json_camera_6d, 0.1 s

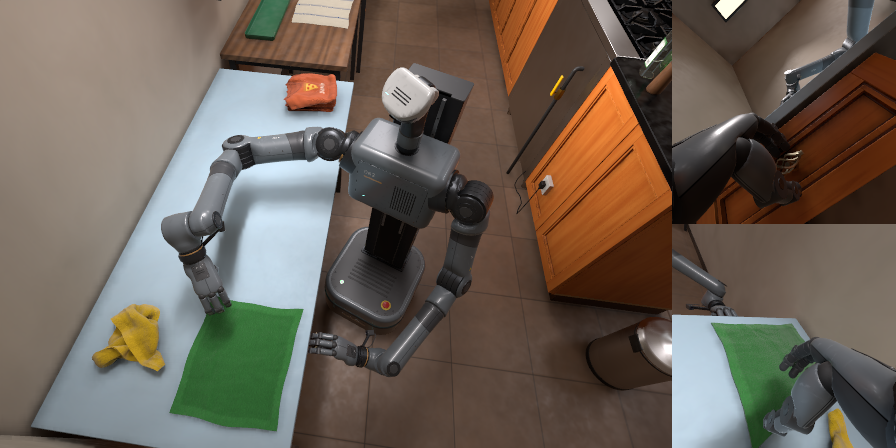R -319 189 968, -2 54 84, 43 76 -48, 62, tips 17 7 124, 27 86 124, 6 86 125, -16 86 121. L -67 378 1113, -95 6 31, 29 56 78, 47, tips 17 -15 124, 26 -78 125, 6 -79 125, -15 -79 121. Base. Camera 1841, 2 -54 -84
{"right": {"position": [-0.319, 0.189, 0.968], "rotation": [0.901, -0.355, 0.249, 0.433, 0.764, -0.479], "gripper": 0.062, "thumb": [0.017, 0.007, 0.124], "index": [0.027, 0.086, 0.124], "middle": [0.006, 0.086, 0.125], "ring": [-0.016, 0.086, 0.121]}, "left": {"position": [-0.067, 0.378, 1.113], "rotation": [0.125, -0.830, 0.544, 0.285, 0.555, 0.781], "gripper": 0.047, "thumb": [0.017, -0.015, 0.124], "index": [0.026, -0.078, 0.125], "middle": [0.006, -0.079, 0.125], "ring": [-0.015, -0.079, 0.121]}, "base": [0.000, 0.000, 0.000]}

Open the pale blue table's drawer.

{"right": {"position": [-0.319, 0.189, 0.968], "rotation": [0.901, -0.355, 0.249, 0.433, 0.764, -0.479], "gripper": 0.063, "thumb": [0.017, 0.007, 0.124], "index": [0.027, 0.086, 0.124], "middle": [0.006, 0.087, 0.125], "ring": [-0.016, 0.087, 0.121]}, "left": {"position": [-0.073, 0.378, 1.112], "rotation": [0.124, -0.829, 0.545, 0.285, 0.556, 0.781], "gripper": 0.047, "thumb": [0.017, -0.015, 0.123], "index": [0.027, -0.078, 0.125], "middle": [0.006, -0.079, 0.125], "ring": [-0.016, -0.079, 0.121]}, "base": [0.000, 0.000, 0.001]}
